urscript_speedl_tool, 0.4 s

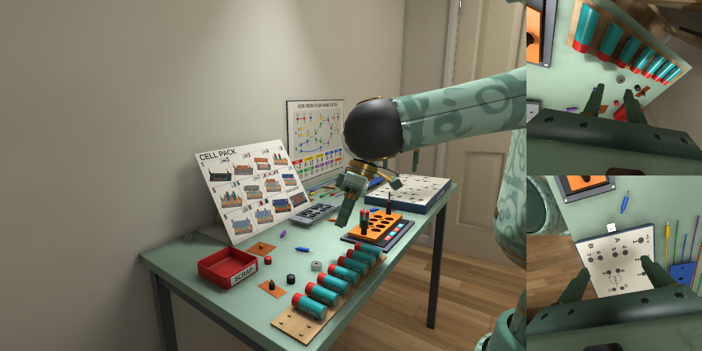R 494 234 1048, 0 100 0, -75 0 67, 92. L 181 281 671, -39 91 -15, -40 -31 -87, 36. Base. Camera 388, -1 22 97, 100 5 0

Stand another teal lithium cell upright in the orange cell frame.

speedl(in_tool([0.000, 0.000, 0.000, 0.00, 0.00, 0.00]), a=5) # right
rq_move(43) # right
speedl(in_tool([-0.010, 0.111, 0.058, 0.12, 0.62, 0.28]), a=5) # left
rq_move(172) # left
set_base([0.000, 0.000, 0.000])
